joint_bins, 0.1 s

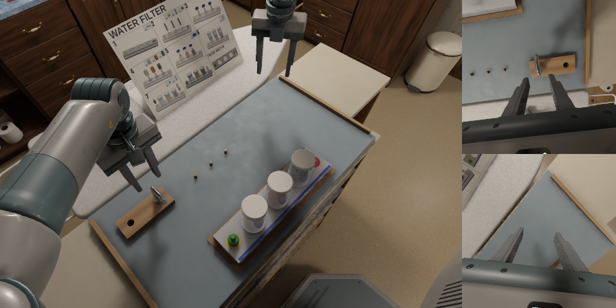R joints 108 34 -113 81 -73 80 99, 700 -252 177, 0 0 -100, -83 -55 0, 70. L joints 105 32 -110 85 -77 80 -131, 687 214 150, 0 0 -100, 0 100 0, 43. Torso joints 744. Base. Camera 304 285 738, 41 -37 -83, -70 -71 -3

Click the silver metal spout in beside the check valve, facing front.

128 128 128 128 128 128 128 139 125 129 127 130 125 123 130 86 128 128 128 128
